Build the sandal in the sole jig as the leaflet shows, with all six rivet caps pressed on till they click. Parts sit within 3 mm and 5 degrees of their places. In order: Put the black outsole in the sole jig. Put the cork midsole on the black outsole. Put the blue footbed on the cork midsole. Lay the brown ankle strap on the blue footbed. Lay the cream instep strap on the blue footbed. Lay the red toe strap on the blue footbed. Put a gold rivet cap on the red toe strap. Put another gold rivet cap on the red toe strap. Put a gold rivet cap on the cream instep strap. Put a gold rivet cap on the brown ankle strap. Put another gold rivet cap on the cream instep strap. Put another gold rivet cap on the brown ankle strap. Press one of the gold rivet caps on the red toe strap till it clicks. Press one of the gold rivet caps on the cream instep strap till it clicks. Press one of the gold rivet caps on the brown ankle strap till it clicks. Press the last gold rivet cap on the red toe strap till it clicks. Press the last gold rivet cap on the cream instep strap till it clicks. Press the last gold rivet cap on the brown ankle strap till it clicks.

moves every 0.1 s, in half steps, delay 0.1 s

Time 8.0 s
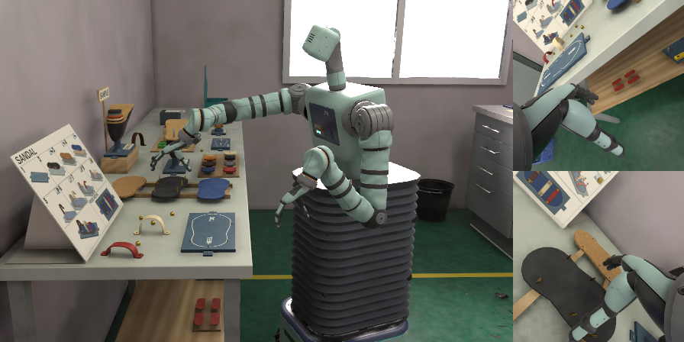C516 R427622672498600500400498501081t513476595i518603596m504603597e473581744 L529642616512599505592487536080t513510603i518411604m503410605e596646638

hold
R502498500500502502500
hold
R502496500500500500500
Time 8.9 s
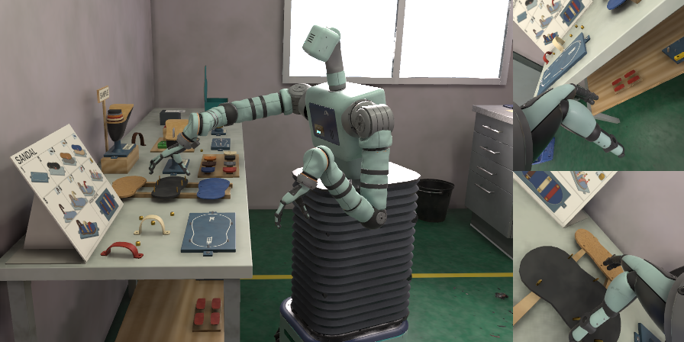C516 R427623672497600500400497502081t513476595i518603596m504603597e473582744 L529642616512599505592487536080t513510603i518411604m503410605e596646638

R500536504
R500532504
R500528504
R502524502498498500500
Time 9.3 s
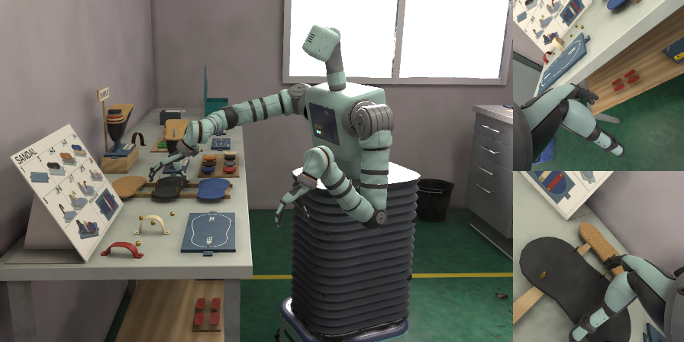C516 R426631672497600500400497502081t513476595i518603596m504603597e474586744 L529642616512599505592487536080t513510603i518411604m503410605e596646638

R502512502
hold
hold
Ri500498502m500497502
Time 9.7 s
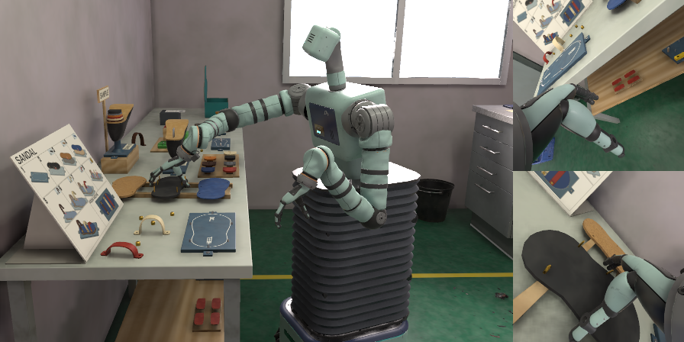C516 R426634672497600500400497501081t513476595i518603596m504603597e474587744 L529642616512599505592487536080t513510603i518411604m503410605e596646638

Rt500502502i500495504m500495504
Ri500495504
Ri500493504m500495503
Rt500502501i500492504m500494503
Rt500503502i500493504m500494503
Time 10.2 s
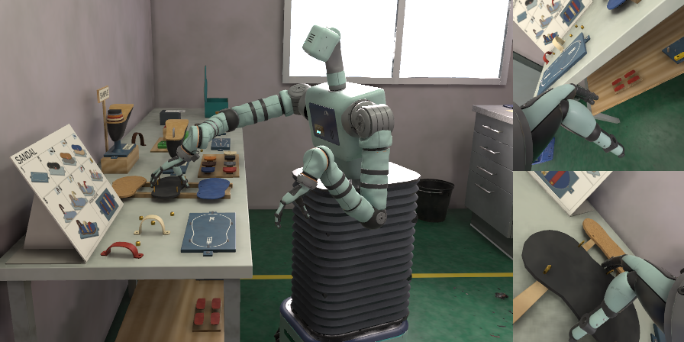C516 R426634672497600500400497501081t513478597i518596600m504597601e474587744 L529642616512599505592487536080t513510603i518411604m503410605e596646638

Rt500504502i500498501m499500500
Rt500504502i500500499m500501499
Rt500504502i500500499
Rt500500501i500493503m500498501
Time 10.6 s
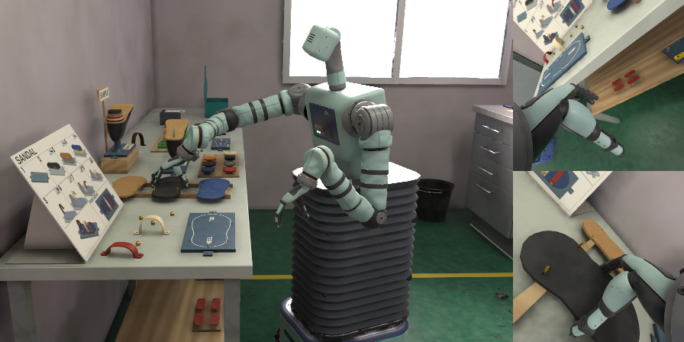C516 R426634672497600500400497501081t513482599i518594602m503596602e474587744 L529642616512599505592487536080t513510603i518411604m503410605e596646638

Rt500503501i500490503m500497501
Rt500507502i499489504m500496501
Rm500497501
R502490500
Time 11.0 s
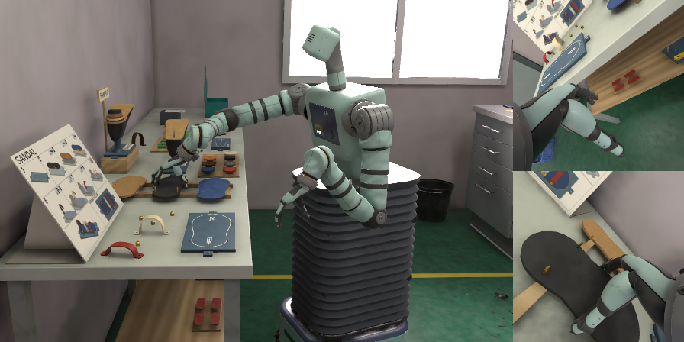C516 R426634672497600500400497501081t513485600i518591603m503593603e474587744 L529642616512599505592487536080t513510603i518411604m503410605e596646638

R502476502t500504501i500491503
R502458502
R502444500
R504444500t500504501i500492502m500497501
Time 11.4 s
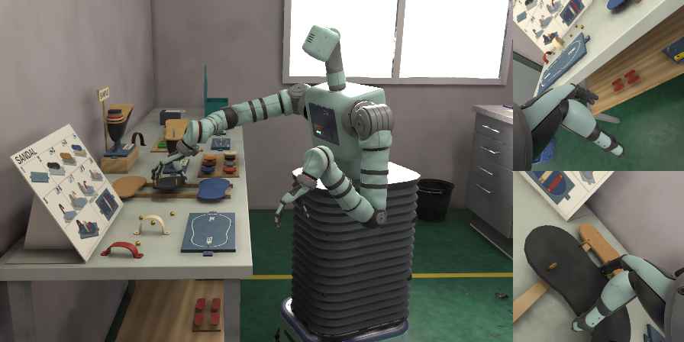C516 R426626672497600499400497501081t513486601i518588605m503592603e473584745 L529642616512599504592487536080t513510603i518411604m503410605e596646638

R502450502t500506502
R502470502
hold
hold
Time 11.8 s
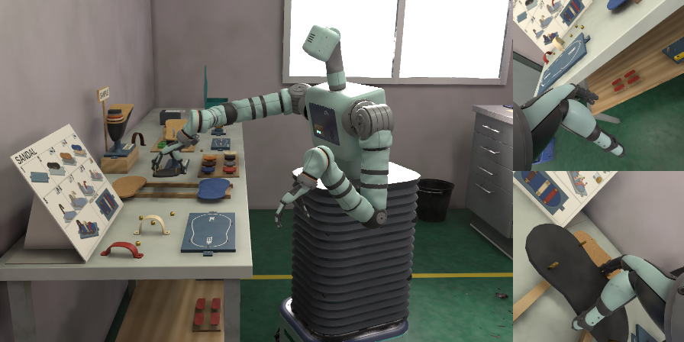C516 R426620672497600500400497501081t513488602i518587605m503589604e473581745 L529642616512599505592487536080t513510603i518411604m503410605e596646638

hold
hold
R502474502t499504501i499493502m500496502 L508498486e511496472
R502454502t499506502i499491502m500495502 L515498468e525492447
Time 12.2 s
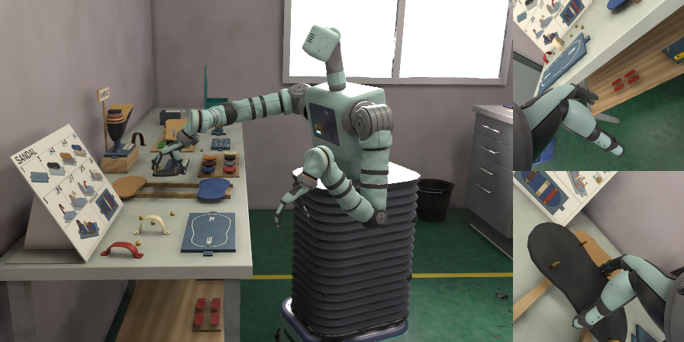C516 R426618672497600500400497501081t513489602i518587605m503589605e472580745 L530642615512599504592487536080t513510603i518411604m503410605e597645635

R502450500 L523496447e529488449
R502456500 L529496433e525488459
R502472502t500508502m500499500 L530498429e521488466
R502490502 L529498435e517490470
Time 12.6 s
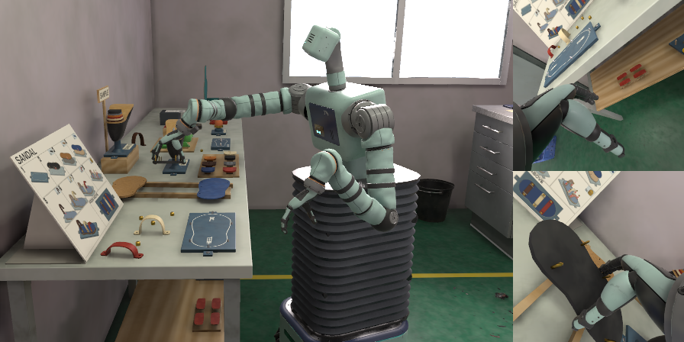C516 R426610672497600500400497501081t512488602i518584606m503586606e472576744 L535642601512599505592487536080t513510603i518411604m503410605e604643626

R502494502 L521496450e512492478
L515496466e506494486
L510496484
hold
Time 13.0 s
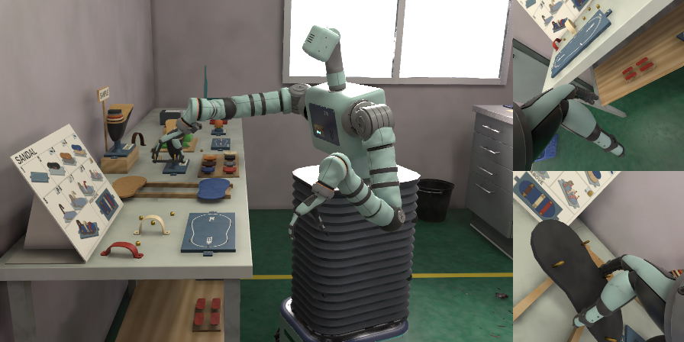C516 R426610672497600500400497501081t513490603i518584605m503587606e472576744 L539642592512599505592487536080t513510603i518411604m503410605e606641622

R502496502
L500498504
hold
hold
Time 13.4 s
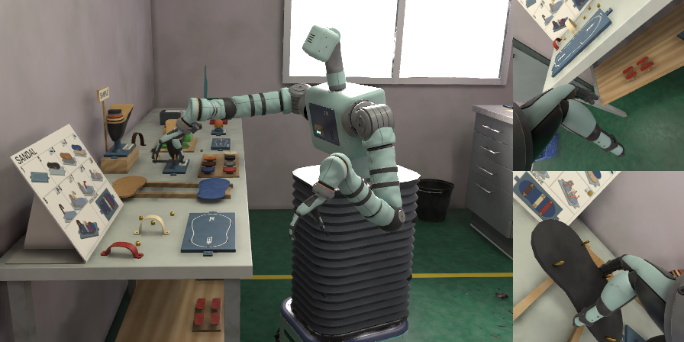C516 R426610672497600500400497501081t513491603i518584605m503587606e472576744 L538642593512599505592487536080t513510603i518411604m503410605e606641623

hold
L502494502
R502496504t499503501m500497501
L502494502
hold
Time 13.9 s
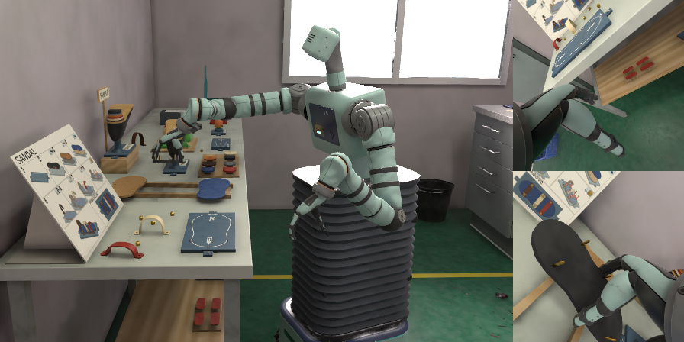C516 R426610672497600500400497501081t512489603i518583606m503586606e472576744 L539642593512599505592487536080t513510603i518411604m503410605e606641622

Rt500510503i500490500m500494500
hold
B501502500
B502507499
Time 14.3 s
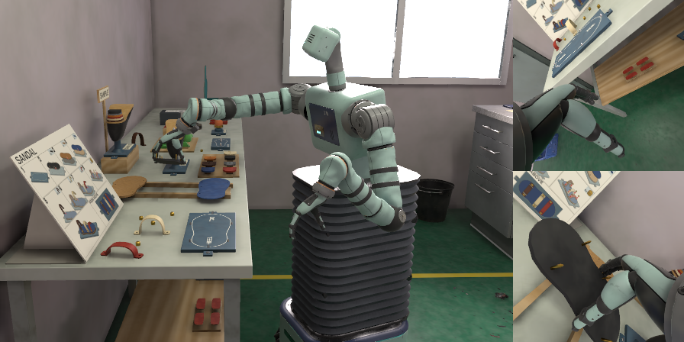C516 R426610672497600499400497501081t512488603i518581605m504583606e472576744 L539642593512599504592487536080t513510603i518411604m503410605e606641622

B505516497
B509525496
B512533495
B514540494
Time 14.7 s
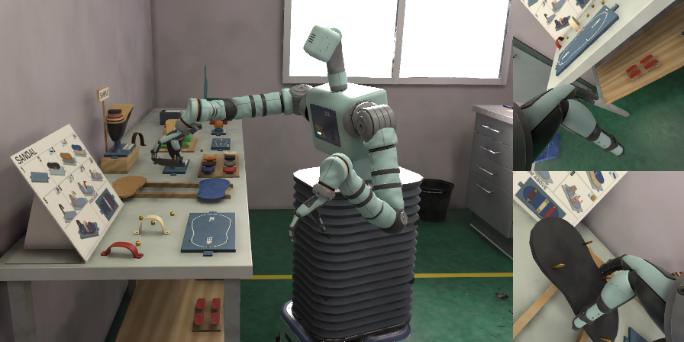C516 R426610661497600499400497502081t512489603i518581605m504583606e473576735 L537642580512599504593487535080t513510603i518411604m503410605e605641611

B516547492
B518553491
L504498500 B520557491
B521560491
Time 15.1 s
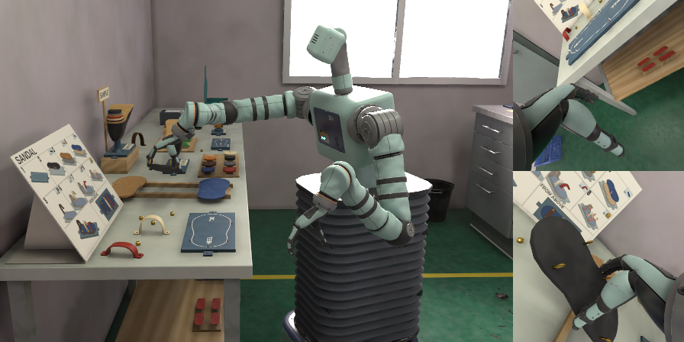C516 R426610641497600500400497505081t512489603i518581605m504583606e474576714 L535642556512599504594487533080t513510603i518411604m503410605e604641586

B522563490
B523564489
B523564490
B521562491
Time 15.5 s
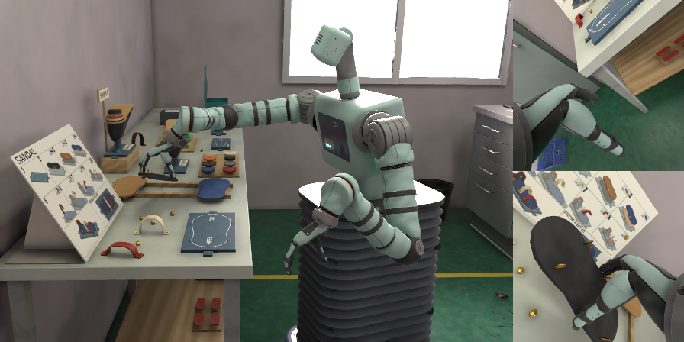C516 R425610615497600500400497508080t512489603i518581605m504583606e475576687 L531642528512599504595487530080t513510603i518411604m503410605e601641556

B520559491
B519555491
B518550491
B516544493
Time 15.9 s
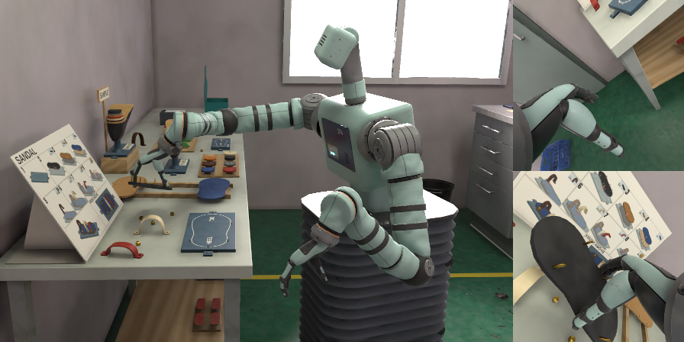C516 R423610595497600500401497511080t512489603i518581605m504583606e476576665 L527642505512599504595487527080t513510603i518411604m503410605e598641530

B513537494
B510529495
B507521497
B504513498
